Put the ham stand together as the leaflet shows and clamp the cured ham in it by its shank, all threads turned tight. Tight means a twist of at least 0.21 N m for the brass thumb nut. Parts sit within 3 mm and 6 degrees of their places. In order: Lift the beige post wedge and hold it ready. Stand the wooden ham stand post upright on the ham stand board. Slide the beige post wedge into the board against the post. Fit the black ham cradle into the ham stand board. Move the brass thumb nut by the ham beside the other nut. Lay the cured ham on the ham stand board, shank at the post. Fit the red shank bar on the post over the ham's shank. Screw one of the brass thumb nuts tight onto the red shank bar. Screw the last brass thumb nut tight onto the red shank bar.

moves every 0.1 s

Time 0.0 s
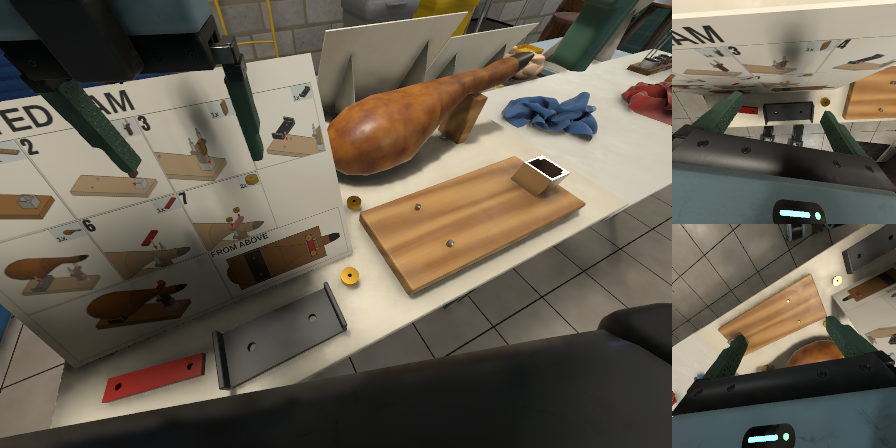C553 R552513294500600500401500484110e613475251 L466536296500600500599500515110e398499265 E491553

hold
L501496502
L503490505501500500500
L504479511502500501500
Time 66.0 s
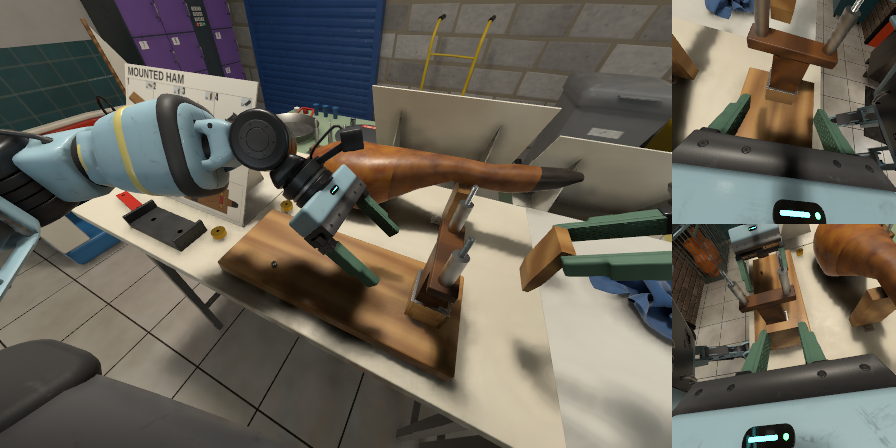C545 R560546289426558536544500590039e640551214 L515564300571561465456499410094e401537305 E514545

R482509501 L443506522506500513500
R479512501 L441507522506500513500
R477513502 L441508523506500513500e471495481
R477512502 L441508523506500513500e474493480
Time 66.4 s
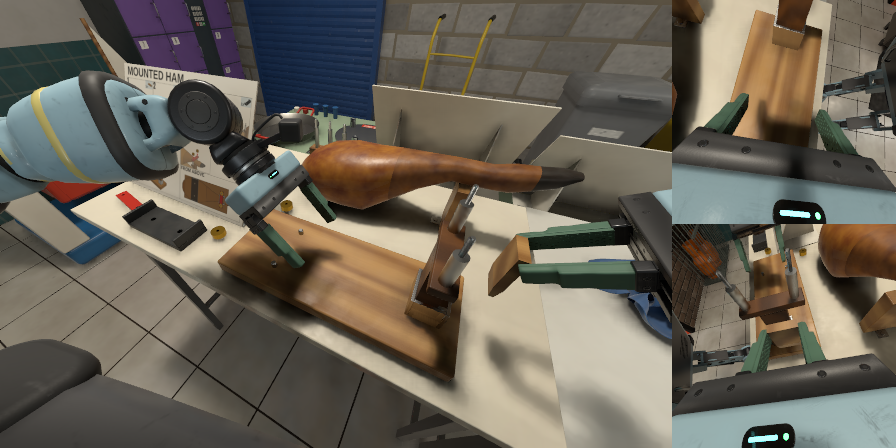C545 R551551290426557536544500590039e639553219 L490567310558576471456499410093e387534297 E514545

R479512501 L441508522506500513500e477495481
R481511501 L441508523506500513500e479499482
R487507501 L441507523506500512500e482500483
R492504501 L440507523505500512500e483499483
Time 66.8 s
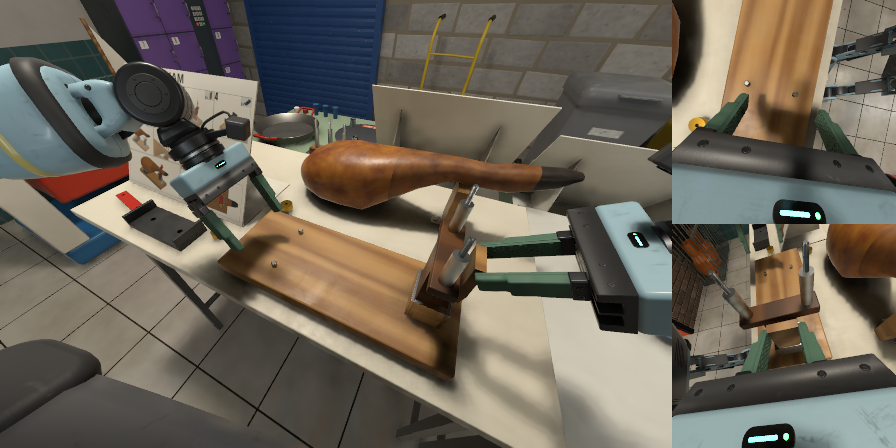C545 R543555290426557536545500590039e637555224 L465570319544587478456500410093e377533288 E514545

R496502501 L440507523505500512500
R499501500 L441507523506500513500
L441507523506500513500
L441506523506500513500
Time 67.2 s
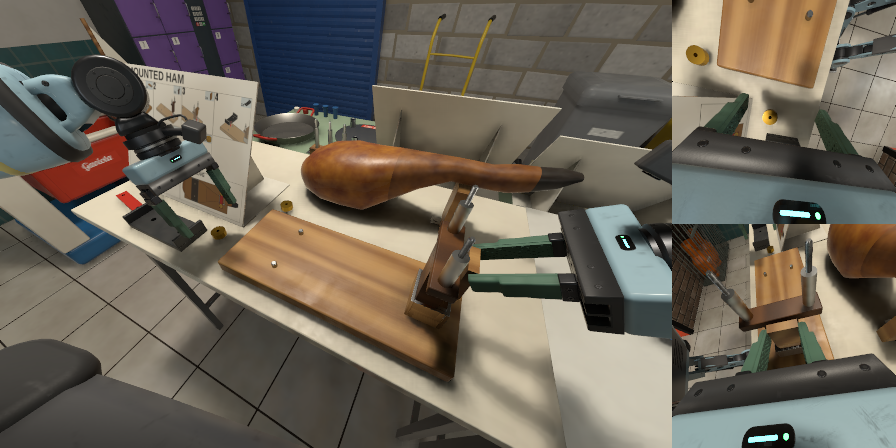C545 R542556290426557536545500590039e637556225 L439573329528595486456499410093e371535282 E514545

L440506523506500513500e492499489
L441506523507500514500e493497490
L444506521507500514500
L451505519506500513500
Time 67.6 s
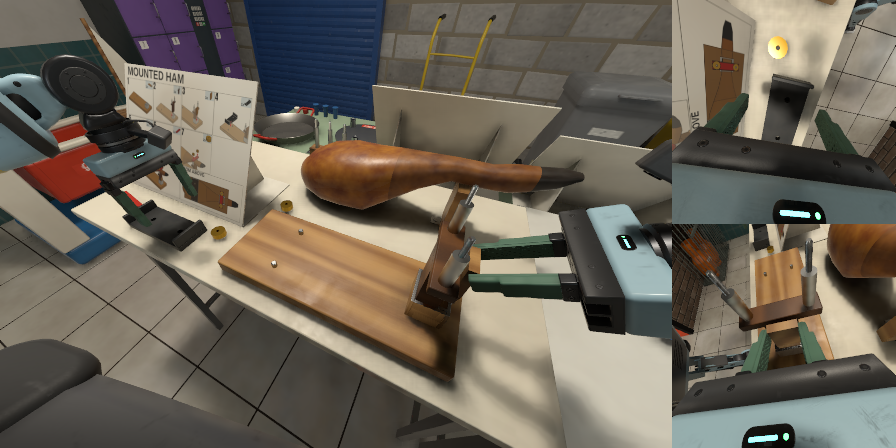C545 R542556290426557536545500590039e637556225 L414576338509599495456500410093e368534277 E514545

L464503514504500509500
L479502509503500506500
L490501505
hold
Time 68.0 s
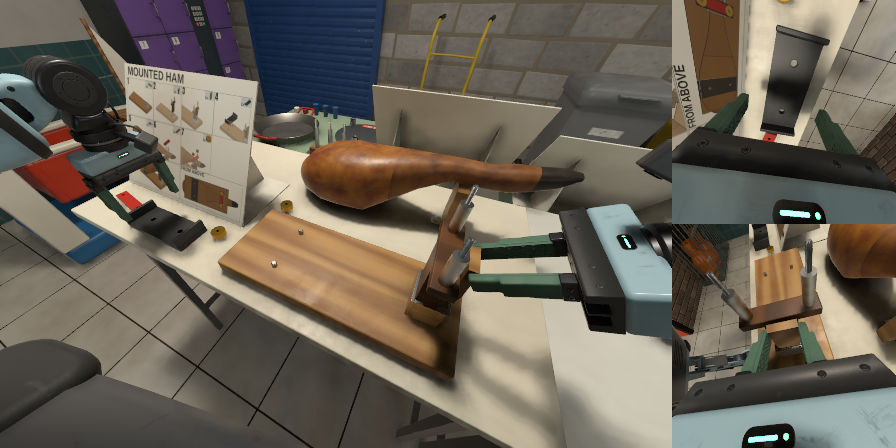C545 R542556290426557536545500590039e637556225 L404577342500600499457499410093e367535276 E514545

hold
hold
R499501500
R498503500
R497504500500499500500
